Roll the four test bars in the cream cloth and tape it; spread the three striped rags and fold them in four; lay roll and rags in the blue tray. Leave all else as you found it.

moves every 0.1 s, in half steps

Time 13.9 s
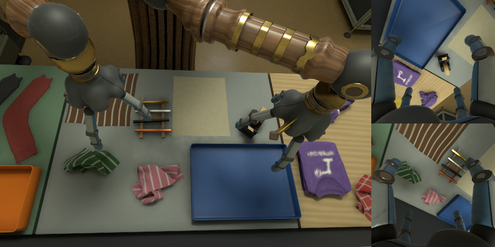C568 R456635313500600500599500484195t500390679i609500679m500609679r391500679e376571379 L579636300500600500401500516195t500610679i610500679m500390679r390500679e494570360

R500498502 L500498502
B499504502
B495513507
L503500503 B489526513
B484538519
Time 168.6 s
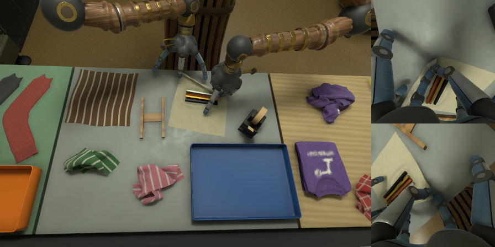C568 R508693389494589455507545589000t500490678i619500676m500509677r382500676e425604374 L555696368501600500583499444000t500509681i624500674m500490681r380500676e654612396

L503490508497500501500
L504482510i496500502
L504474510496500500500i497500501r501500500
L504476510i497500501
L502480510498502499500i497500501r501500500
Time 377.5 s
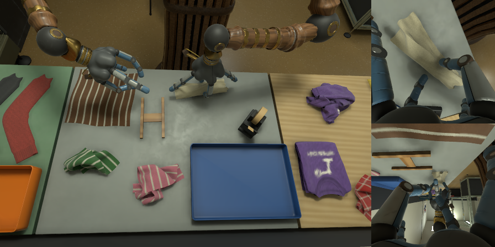C568 R465667361577564500544446571027t500476679i639500661m500522679r360500660e371589452 L535691372501600500478500598049t500534679i646500658m500466679r354500658e635627401

L502520501
L502520501
L502518501
L502514501
L501512503
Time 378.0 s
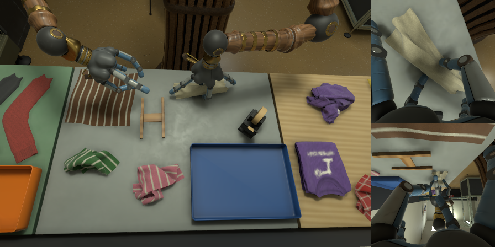C568 R465667361577564500544446571027t500476679i639500661m500522679r360500660e371589452 L535696372501600500478500598049t500534679i646500658m500466679r354500658e635628402

hold
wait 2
Lt500496501m500506500
L502500505
Lt500496500
L500502504t500495500m500506500
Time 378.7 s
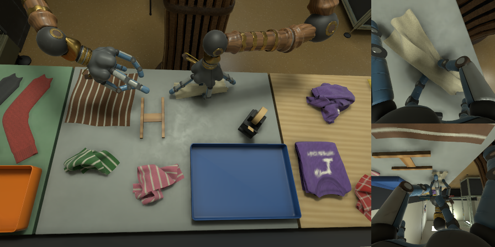C568 R465667361577564500544446571027t500476679i639500661m500522679r360500660e371589452 L535697372501600500478500598039t500530679i646500658m500470679r354500658e635628402

L500502504t500495500m500506500
Lt500495500m500507499
Lt500495498m500508497
Lt500487494i497500503m500520490r505500504
Lt500480489i493500506m500531483r508500506
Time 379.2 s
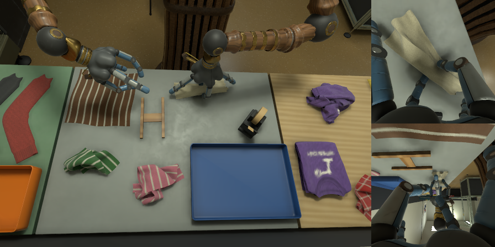C568 R465667361577564500544446571027t500476679i639500661m500522679r360500660e371589452 L535697373501600500478500598036t500527680i646500658m500471681r354500658e635628402

Lt500478488i491500508m500534480r508500506
Li492500506r508500506
Li492500506r508500506
Li494500505r508500505
Lr508500505
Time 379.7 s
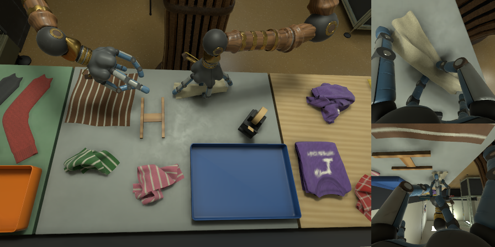C568 R465667361577564500544446571027t500476679i639500661m500522679r360500660e371589452 L535696373501600500478500598031t500524678i630500670m498474679r368500668e635628402

Lt500484492m502526486r508500505
Lt500490495i499500500m502519491r506500504
Lt500494497i500500499m501513495
Lt500497499i501500499m501508498r497500499
Li503500498r493500496
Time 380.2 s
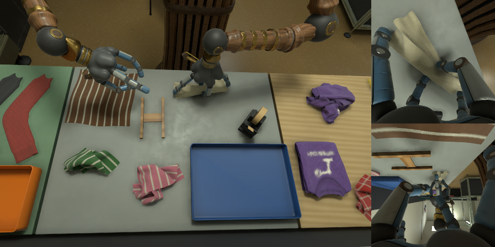C568 R465667361577564500544446571027t500476679i639500661m500522679r360500660e371589451 L535696373501600500478500598030t500525678i629500670m499475678r375500673e634628402

Li504500497r492500495
Lt500493497i504500497m501511495r493500495
L502506505m500513494r496500497
L502504505t500492497i501500500m500514494r499500499
Lt500491496i499500501m500516493r501500501
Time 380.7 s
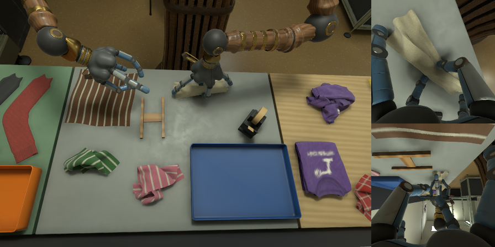C568 R465667361577564500544446571027t500476679i639500661m500522679r360500660e371589452 L535696373501600500478500598033t500525678i634500667m500473680r366500667e635628402

L502502505t500490496i497500502m500517492r502500502
L502500505m500518491r503500502
L501500503t500489495i497500502m500519491r503500502
L501500503t500492496m500516492
L501500503t500496498i499500500m500509496
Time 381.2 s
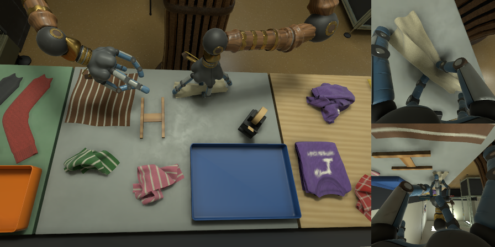C568 R465667361577564500544446571027t500476679i639500661m500522679r360500660e371589452 L535696373501600500478500598029t500524678i631500669m500475679r369500669e634628402

L503498503i503500498r497500498e502494494
L503498503i505500497m500508497r496500497
L501498503i505500497r495500497
L501498503t500498499m500507497r497500498
L501496503t500497499i500500499m500508496r500500499
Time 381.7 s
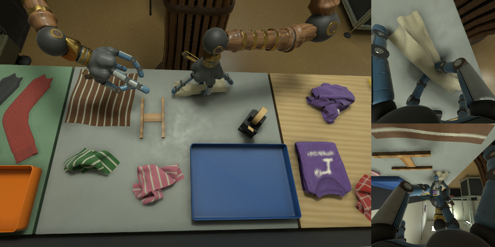C568 R466667361577564500544446571027t500476679i639500661m500522679r360500660e371589452 L535695373501600500478500598023t500521677i635500667m500479678r364500666e635627401

L501496503t500497499i499500501m500508496r501500500
Lt500497499i498500501m500507497r502500501
L501498503t500497499i497500502m500507497r502500502
Lt500496498i496500502m500506497r503500503
Lt500496498i497500502m500507496r504500503
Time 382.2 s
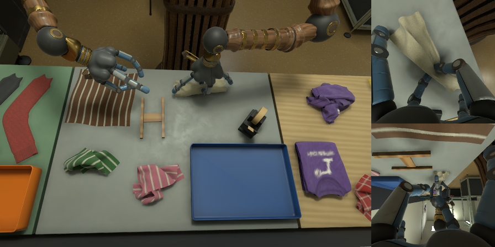C568 R465667361577564500544446571027t500476679i639500661m500522679r360500660e371589452 L535694373501600500478500598010t500516675i631500668m500487674r367500668e635627401

Lt500496498i497500502m500507496
Lt500496498i497500502m500507496r502500501
Lt500496498i497500502m500508496r502500501
Lt500495497i497500502m500509495r503500502
Li496500502m500510495r504500502
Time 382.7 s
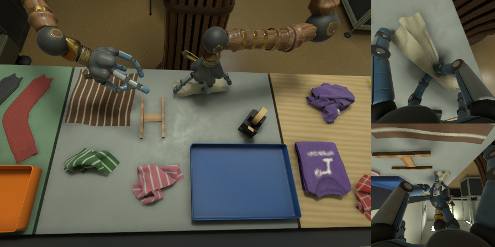C568 R465667361577564500544446571027t500476679i639500661m500522679r360500660e371589452 L535694373501600500478500598006t500514674i627500671m500489673r372500671e635627401

Lt500494497i496500502m500510494r504500502
Lt500493497i496500502m500511494r504500502
Lt500492496i497500502m500512493r504500502
Lt500492496i497500502m500513492r504500502
L504502502t500491495i497500502m500514491r504500502
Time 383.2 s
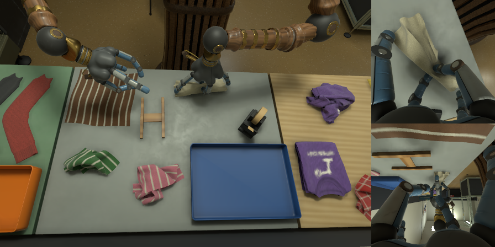C568 R465667361577564500544446571027t500476679i639500661m500522679r360500660e371589452 L535694373501600500478500598003t500513674i622500674m500490673r378500674e635627401

L504500502t500509505i505500497m500489506r495500497
L502498501t500502502i522500485m500500501r478500485
L502494501500502500500t500495497i515500490m500510494r485500491
L501490503t500485491i501500499m500522486r499500499
L501490503499502502500i492500505r508500505
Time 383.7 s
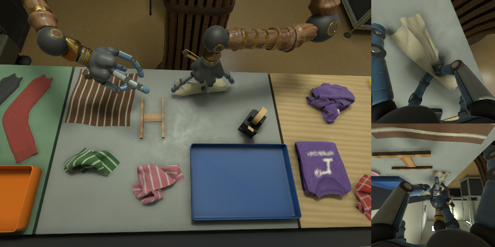C568 R466667361577564500544446571027t500476679i639500661m500522679r360500660e371589452 L535693373501600500479500598000t500512674i635500666m500492672r365500666e635627401

L502488501i492500505m500516490r508500505
L504488502500502500500i492500505r507500504
L502488501i493500504m500516489r507500504
L502488501500502500500t500489494i493500504r507500504
L501490503i493500504r506500504
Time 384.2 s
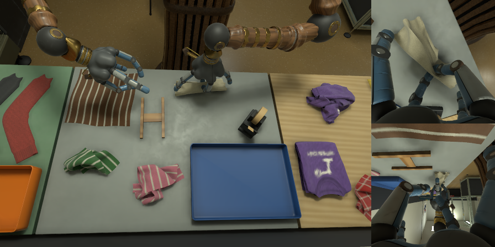C568 R465667361577564500544446571027t500476679i639500661m500522679r360500660e371589452 L535690373500600500481500598000t500513674i623500673m500493673r377500673e635627400

L501492503500502500500t500488493i493500503r506500503
L501492503i495500503m500517488r506500503
hold
hold
hold
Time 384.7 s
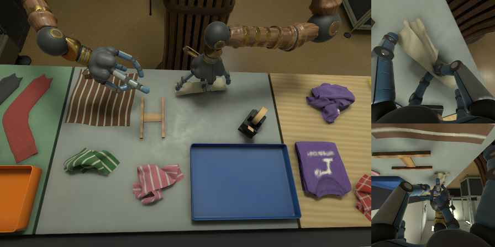C568 R465667361577564500544446571027t500476679i639500661m500522679r360500660e371589452 L535689373500600500482500598000t500512675i616500677m500492673r384500677e635626400

Li499500500
hold
hold
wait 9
L502494501
L503492499
